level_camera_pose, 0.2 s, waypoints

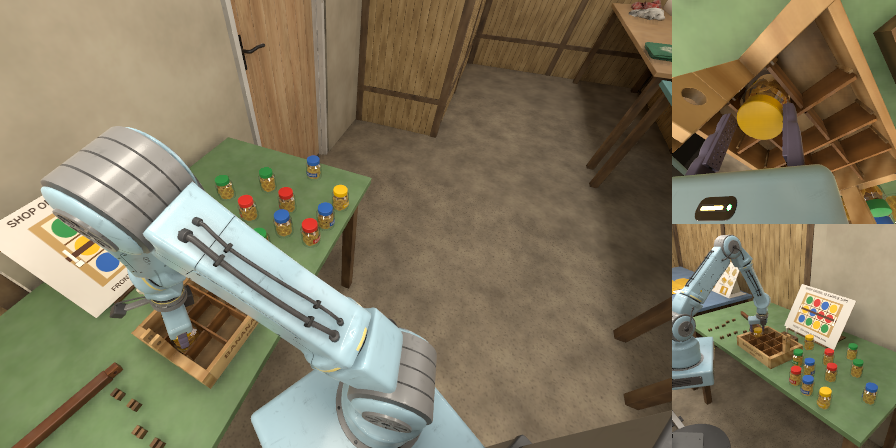R -369 663 293, -18 98 -11, -57 -1 82, 56. Base. Camera 752, 0 75 67, 100 0 0
R408666323482598489443499582056 B500500500

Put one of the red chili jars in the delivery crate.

R407665324
